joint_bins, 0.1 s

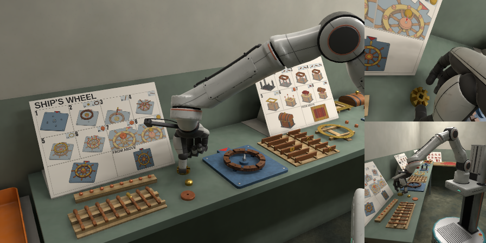R joints -9 34 91 -62 66 88, 708 -26 21, 0 1 -100, 32 -95 -1, 31, tips 23 30 158, 23 103 160, 9 62 105, -14 57 94, -31 55 85. Torso joints 508. Base. Camera 279 880 603, 40 -83 -38, -90 -43 -1

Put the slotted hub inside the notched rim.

128 129 128 128 127 129 59 128 128 128 128 128 128 128 128 128 128 128 128 128 128 128 128 128 128 128
